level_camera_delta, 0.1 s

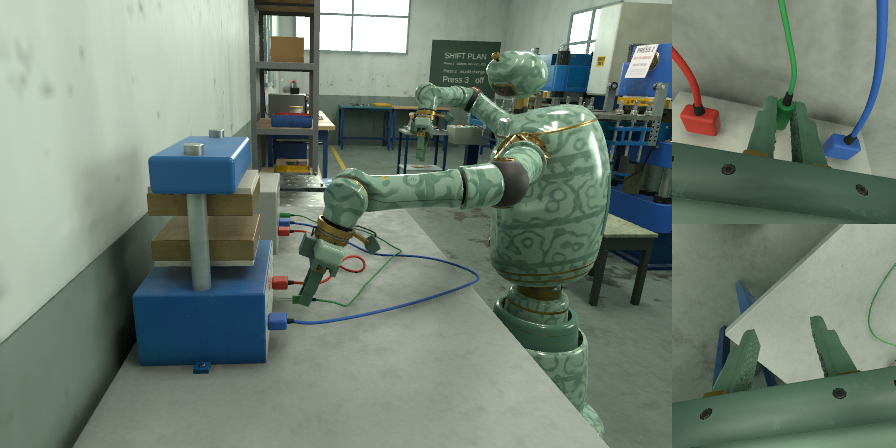R 295 237 1602, -10 96 -28, -33 -30 -90, 50. L -47 384 800, -36 93 -4, 10 0 -100, 14. Base. Camera 441, 1 29 96, 100 -3 0

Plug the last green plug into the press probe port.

R500500500 L487499498500501500486 B500500500
